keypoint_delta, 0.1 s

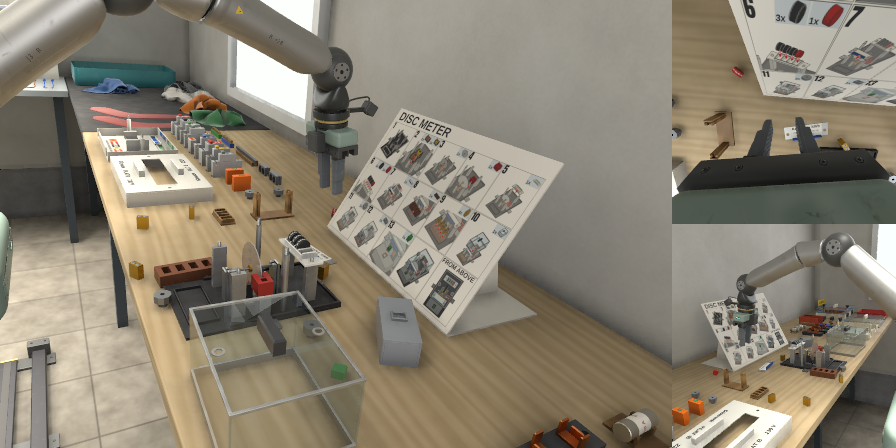R 19 295 923, 9 99 7, 59 0 -81, 32. Base. Camera 414, 4 38 92, 99 -10 0

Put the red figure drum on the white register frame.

R504502545521500503495500489 B500500500
